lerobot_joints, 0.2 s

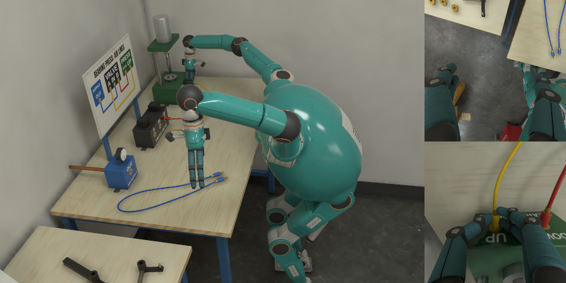R joints -52 127 62 44 121 -80 -102, 516 -642 884, 8 -2 -100, 19 98 0, 7, tips 0 -13 144, 12 10 146, -12 13 146. L joints 47 142 -9 69 -46 115 -99, 346 516 1185, 0 0 -100, 0 -100 0, 126, tips 0 75 145, 12 -74 147, -12 -74 147. Torso joints 350. Base. Camera 172 1557 1989, 10 -82 -56, -99 -5 -10
{"right_j1.pos": -52.0, "right_j2.pos": 126.9, "right_j3.pos": 62.4, "right_j4.pos": 43.8, "right_j5.pos": 120.7, "right_j6.pos": -80.3, "right_j7.pos": -101.5, "right_grip.pos": 5, "right_thumb_x.pos": 0.0, "right_thumb_y.pos": -12.7, "right_thumb_z.pos": 144.2, "right_index_x.pos": 11.5, "right_index_y.pos": 9.7, "right_index_z.pos": 146.0, "right_middle_x.pos": -11.5, "right_middle_y.pos": 12.6, "right_middle_z.pos": 145.9, "left_j1.pos": 47.0, "left_j2.pos": 141.6, "left_j3.pos": -8.6, "left_j4.pos": 69.4, "left_j5.pos": -46.2, "left_j6.pos": 115.1, "left_j7.pos": -98.6, "left_grip.pos": 100, "left_thumb_x.pos": 0.0, "left_thumb_y.pos": 75.1, "left_thumb_z.pos": 145.4, "left_index_x.pos": 11.5, "left_index_y.pos": -74.1, "left_index_z.pos": 146.5, "left_middle_x.pos": -11.5, "left_middle_y.pos": -74.1, "left_middle_z.pos": 146.5, "t1.pos": 349.6, "forward.pos": 0.0, "left.pos": 0.0, "turn_left.pos": 0.0}

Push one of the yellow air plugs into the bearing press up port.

{"right_j1.pos": -50.8, "right_j2.pos": 125.3, "right_j3.pos": 62.3, "right_j4.pos": 46.9, "right_j5.pos": 119.5, "right_j6.pos": -79.8, "right_j7.pos": -100.0, "right_grip.pos": 0, "right_thumb_x.pos": 0.0, "right_thumb_y.pos": 11.4, "right_thumb_z.pos": 131.0, "right_index_x.pos": 11.5, "right_index_y.pos": -10.2, "right_index_z.pos": 136.2, "right_middle_x.pos": -11.5, "right_middle_y.pos": -6.5, "right_middle_z.pos": 137.0, "left_j1.pos": 47.2, "left_j2.pos": 141.5, "left_j3.pos": -8.7, "left_j4.pos": 69.4, "left_j5.pos": -46.3, "left_j6.pos": 115.2, "left_j7.pos": -98.7, "left_grip.pos": 100, "left_thumb_x.pos": 0.0, "left_thumb_y.pos": 75.1, "left_thumb_z.pos": 145.4, "left_index_x.pos": 11.5, "left_index_y.pos": -74.1, "left_index_z.pos": 146.5, "left_middle_x.pos": -11.5, "left_middle_y.pos": -74.1, "left_middle_z.pos": 146.5, "t1.pos": 349.6, "forward.pos": 0.1, "left.pos": 0.0, "turn_left.pos": 0.0}
